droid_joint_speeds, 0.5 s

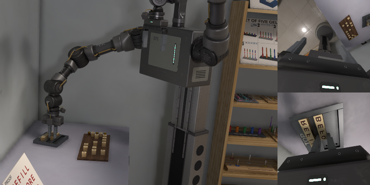R joints 60 48 -104 64 -48 -4 -109, 477 -482 785, 0 0 -100, -59 80 0, 21. L joints 153 20 -100 130 -54 52 -147, 299 104 1378, 0 0 -100, 0 -100 0, 110. Torso joints 888. Camera 1383 1297 1562, -63 -74 -24, -77 63 8

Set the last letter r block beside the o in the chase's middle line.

[0.01, -0.01, 0.00, -0.02, -0.02, 0.01, 0.00, 0.72, 0.00, 0.00, 0.00, 0.00, 0.00, 0.00, 0.00, 0.00, 0.000]
